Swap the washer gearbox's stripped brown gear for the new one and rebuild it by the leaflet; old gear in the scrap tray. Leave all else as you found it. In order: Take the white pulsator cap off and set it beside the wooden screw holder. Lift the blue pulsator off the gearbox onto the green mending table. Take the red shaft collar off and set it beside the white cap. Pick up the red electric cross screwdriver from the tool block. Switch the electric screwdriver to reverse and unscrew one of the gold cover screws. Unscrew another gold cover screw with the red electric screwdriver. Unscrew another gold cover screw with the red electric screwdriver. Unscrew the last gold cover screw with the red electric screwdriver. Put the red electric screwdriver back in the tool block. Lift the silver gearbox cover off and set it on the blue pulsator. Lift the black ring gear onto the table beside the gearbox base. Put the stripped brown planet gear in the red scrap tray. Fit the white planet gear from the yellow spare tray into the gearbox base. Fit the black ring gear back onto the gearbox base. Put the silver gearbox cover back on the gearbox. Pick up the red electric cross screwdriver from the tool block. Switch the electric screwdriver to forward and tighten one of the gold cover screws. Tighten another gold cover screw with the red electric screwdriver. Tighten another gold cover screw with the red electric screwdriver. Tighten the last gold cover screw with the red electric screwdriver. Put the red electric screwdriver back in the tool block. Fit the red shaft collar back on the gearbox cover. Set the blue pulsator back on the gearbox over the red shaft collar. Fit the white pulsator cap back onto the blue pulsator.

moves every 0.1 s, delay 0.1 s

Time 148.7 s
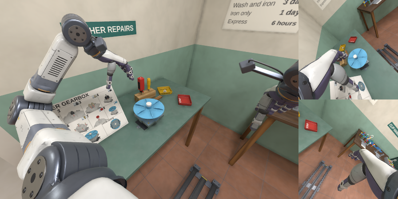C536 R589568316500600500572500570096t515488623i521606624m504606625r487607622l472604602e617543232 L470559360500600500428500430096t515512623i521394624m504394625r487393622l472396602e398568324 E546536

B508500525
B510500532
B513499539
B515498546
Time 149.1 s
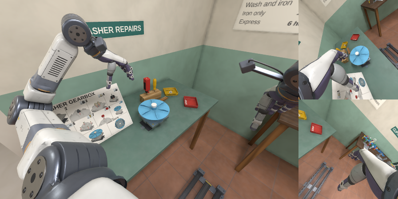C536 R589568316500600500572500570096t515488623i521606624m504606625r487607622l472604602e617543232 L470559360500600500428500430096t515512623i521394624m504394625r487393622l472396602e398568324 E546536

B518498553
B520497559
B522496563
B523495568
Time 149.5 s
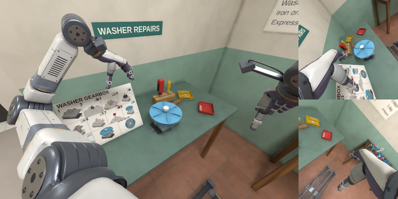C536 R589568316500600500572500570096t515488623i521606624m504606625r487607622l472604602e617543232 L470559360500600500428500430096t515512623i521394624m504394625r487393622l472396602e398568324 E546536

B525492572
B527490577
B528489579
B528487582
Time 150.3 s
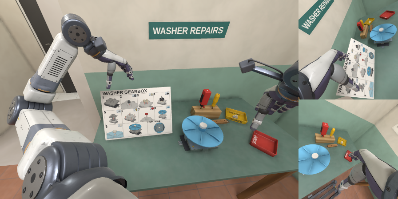C536 R589568316500600500572500570096t515488623i521606624m504606625r487607622l472604602e617543231 L470559360500600500428500430096t515512623i521394624m504394625r487393622l472396602e398568323 E546536

B523477583
B522477582
B519477580
B517477578
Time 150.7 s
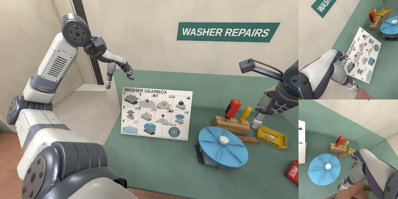C536 R589568316500600500572500570096t515488623i521606624m504606625r487607622l472604602e617543232 L470559360500600500428500430096t515512623i521394624m504394625r487393622l472396602e398568324 E546536

B514478573
B511478569
B510480564
B508482558
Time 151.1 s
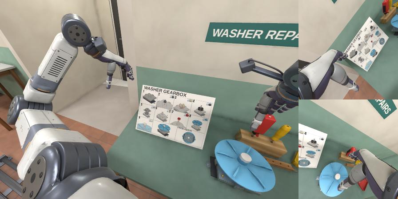C536 R589568316500600500572500570096t515488623i521606624m504606625r487607622l472604602e617543231 L470559360500600500428500430096t515512623i521394624m504394625r487393622l472396602e398568323 E546536

B506483553
B505485547
B503488540
B502490533
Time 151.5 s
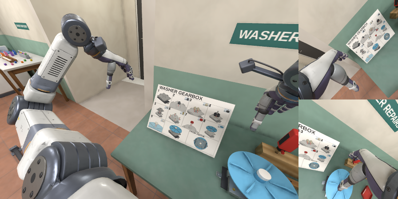C536 R589568316500600500572500570096t515488623i521606624m504606625r487607622l472604602e617543232 L470559360500600500428500430096t515512623i521394624m504394625r487393622l472396602e398568323 E546536

B502492526
B501495518
B500497511
hold
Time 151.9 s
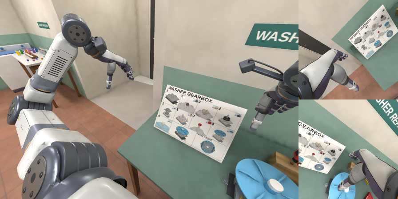C536 R589568316500600500572500570096t515488623i521606624m504606625r487607622l472604602e617543232 L470559360500600500428500430096t515512623i521394624m504394625r487393622l472396602e398568323 E546536

hold
hold
hold
hold
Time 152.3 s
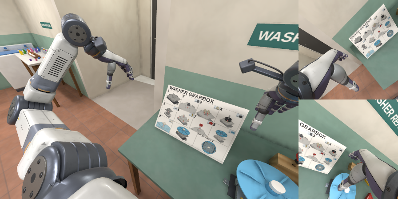C536 R589568316500600500572500570096t515488623i521606624m504606625r487607622l472604602e617543232 L470559360500600500428500430096t515512623i521394624m504394625r487393622l472396602e398568324 E546536

hold
E497501
E481503
E453507
E420513
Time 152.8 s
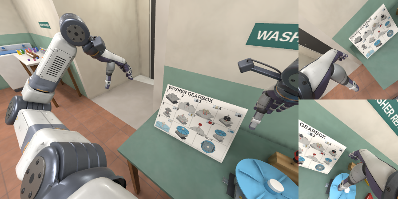C537 R588568317500600500570500571096t515488623i521606624m504606625r487607622l472604602e617543234 L468558359500600500430500429096t515512623i521394624m504394625r487393622l472396602e396568322 E545536

E390518
E366522
E351524
E347525
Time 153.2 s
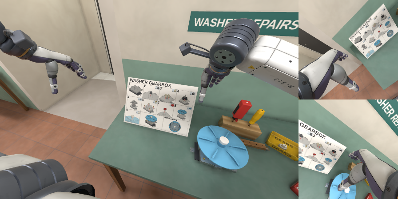C540 R545566345500600500536500593096t515488623i521606624m504606625r487607622l472604602e605541280 L418557336500600500464500407096t515512623i521394624m504394625r487393622l472396602e368567273 E521540

E354524
E372521
E400516
E434510
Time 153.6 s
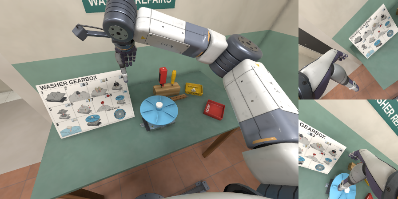C546 R468564350500600500474500597096t515488623i521606624m504606625r487607622l472604602e555539332 L371555267500600500525500403096t515512623i521394624m504394625r487393622l472396602e367565187 E485546

hold
hold
hold
hold
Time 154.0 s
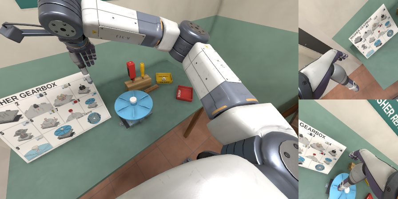C548 R442564339500600500453500588096t515488623i521606624m504606625r487607622l472604602e530538342 L366554238500600500546500411096t515512623i521394624m504394625r487393622l472396602e380564158 E472548

hold
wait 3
R499501498498500501500
R497503495495500503500e503502501
R495505491492500505500e503502501
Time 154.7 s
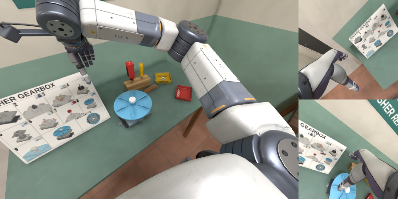C548 R441564339499600498453501588096t515488623i521606624m504606625r487607622l472604602e530539342 L365554237500600500547500412096t515512623i521394624m504394625r487393622l472396602e381564158 E472548

R493507486489500507500e507502502
R492507481485501510500e507503502
R491507477481502512500e510506503
R490506473476503513500e511507503
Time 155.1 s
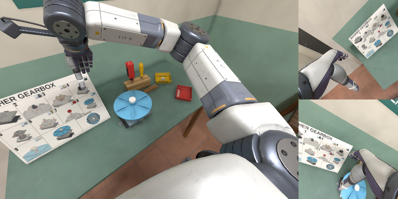C548 R438566332488598482453510588096t515488623i521606624m504606625r487607622l472604602e532540343 L365554237500600500547500412096t515512623i521394624m504394625r487393622l472396602e381564158 E472548

R489504469472504514500e511508503
R489500465468506514500e513507503
R490494462463508514500e514508503
R492487461458510514500e516509503
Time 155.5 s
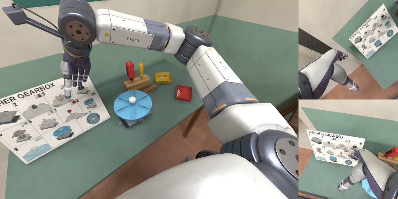C548 R433566318469580449454535582096t515488623i521606624m504606625r487607622l472604602e536542344 L365554237500600500547500412096t515512623i521394624m504394625r487393622l472396602e381564158 E472548

R493480463454512514500e518511503
R494472467449515512500e520511503
R496464474445517510500e522513503
R498458483440518508500e523513502
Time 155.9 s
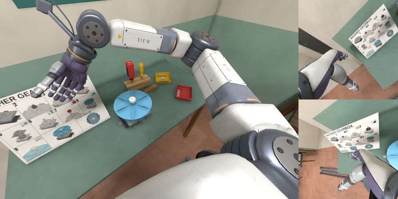C548 R429556303447530420457571555096t515488623i521606624m504606625r487607622l472604602e543546345 L365554237500600500547500412096t515512623i521394624m504394625r487393622l472396602e380564158 E472548

R500454494436519506500e523514501
R501453506432519503500e522513500
R503454516429519499500e522512500 Le499500501
R505458526426518497500e521510499 Le499500502
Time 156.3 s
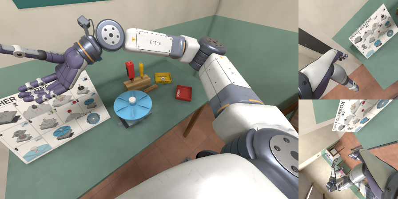C548 R428536302428462441458591493096t515488623i521606624m504606625r487607622l472604602e551550346 L365554237500600500547500412096t515512623i521394624m504394625r487393622l472396602e381564158 E472548

R507462535426516497500e521508498 Le499501502
R510468546426516498500
R512478554427517498500
R515492557427517498500
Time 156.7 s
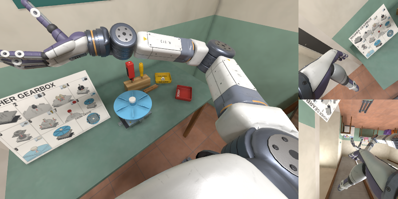C548 R431521320420441512452550428096t515488623i521606624m504606625r487607622l472604602e559553345 L365554237500600500547500412096t515512623i521394624m504394625r487393622l472396602e380564158 E472548

R518506557428517497500
R521521554431517497500
R524532549433518497500
R527543541435520497500e517505496 Le500500500
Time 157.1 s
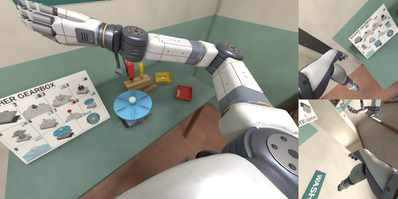C548 R438526343429486569435477428096t515488623i521606624m504606625r487607622l472604602e567554344 L365554237500600500547500412096t515512623i521394624m504394625r487393622l472396602e380564158 E472548

R530550533438521497500e517503496
R533553523443522496500e517502496
R536555513447522495500e515501495
R538554505451523494500e515500495 Le501498498
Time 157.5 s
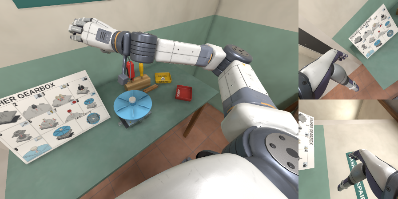C548 R451547355450549571420442484096t515488623i521606624m504606625r487607622l472604602e573556342 L365554237500600500547500412096t515512623i521394624m504394625r487393622l472396602e380564158 E472548

R539552498455523493500
R539549492460522492500
R538542488465521491500
R537537486470520491500
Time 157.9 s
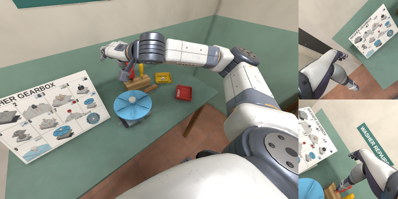C548 R467569353474587541419457540096t515488623i521606624m504606625r487607622l472604602e579556340 L365554237500600500547500412096t515512623i521394624m504394625r487393622l472396602e381564158 E472548

R535531485474518491500
R532526484478516491500
R528521485482514491500
R523516487486512492500
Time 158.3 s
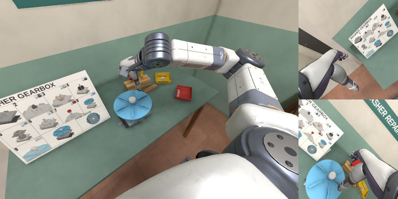C548 R481581346491599514429484569096t515488623i521606624m504606625r487607622l472604602e583557338 L365554237500600500547500412096t515512623i521394624m504394625r487393622l472396602e380564158 E472548

R518512490490509494500
R513508492493506496500
R508505495495504497500
hold
